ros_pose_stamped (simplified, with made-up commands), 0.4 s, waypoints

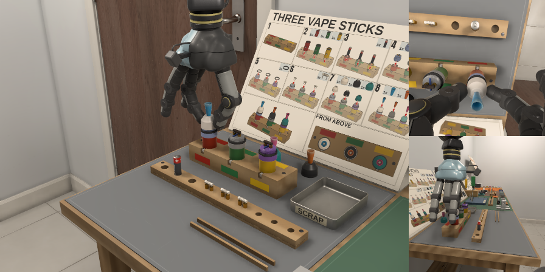R 663 281 104, 1 0 -100, -14 99 0, 26, tips 0 -26 176, 30 97 176, 0 23 178, -30 100 174. Camera 145 -393 448, 54 73 -42, 79 -61 -3
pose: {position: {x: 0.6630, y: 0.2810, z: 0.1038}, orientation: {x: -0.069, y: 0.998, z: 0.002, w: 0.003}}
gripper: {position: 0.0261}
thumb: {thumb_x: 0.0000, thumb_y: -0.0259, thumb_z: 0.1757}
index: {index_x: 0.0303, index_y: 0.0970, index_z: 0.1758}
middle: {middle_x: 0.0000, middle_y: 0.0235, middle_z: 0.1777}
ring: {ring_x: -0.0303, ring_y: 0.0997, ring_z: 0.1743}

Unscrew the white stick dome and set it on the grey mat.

pose: {position: {x: 0.6606, y: 0.2818, z: 0.1039}, orientation: {x: -0.435, y: 0.901, z: 0.003, w: 0.004}}
gripper: {position: 0.0113}
thumb: {thumb_x: 0.0000, thumb_y: -0.0188, thumb_z: 0.1732}
index: {index_x: 0.0303, index_y: 0.0965, index_z: 0.1758}
middle: {middle_x: 0.0000, middle_y: 0.0117, middle_z: 0.1742}
ring: {ring_x: -0.0303, ring_y: 0.0950, ring_z: 0.1756}
